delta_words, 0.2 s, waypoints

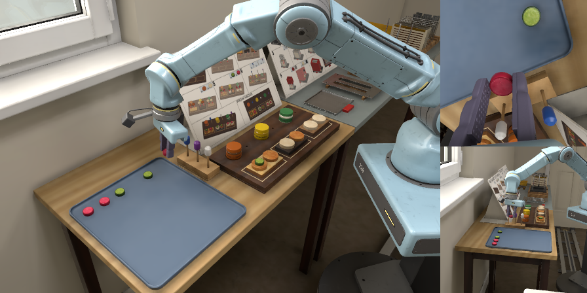R -141 540 769, -11 99 -7, -55 0 83, 25. Camera 647, 0 57 82, 100 0 0

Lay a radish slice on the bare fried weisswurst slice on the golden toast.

R right 54 up 9 away 12 tipaway 0 close 1
